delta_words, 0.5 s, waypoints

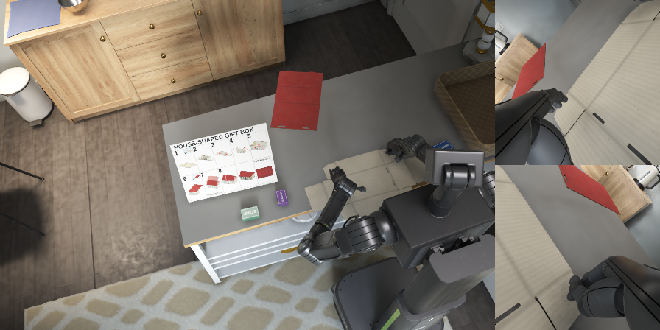R 451 1735 1024, 7 100 -4, -51 7 86, 0, tips 30 60 88, 18 53 107, 3 53 102, -12 53 102, -25 55 94. L 205 1736 883, -4 100 -1, 3 -1 -100, 81, tips 13 31 89, 17 -110 90, 3 -111 91, -11 -111 88, -26 -105 70. Base. Camera 2518, -10 86 50, 99 12 0

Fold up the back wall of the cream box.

R left 117 down 7 away 59 tipaway 2 ccw 13 tipleft 4t499504496i500492497m500494498r502490496l504492498 L right 106 down 8 near 18 tipaway 10 cw 5 tipright 3t500500499i500500500m500500500r500500500l500500499 B500500500
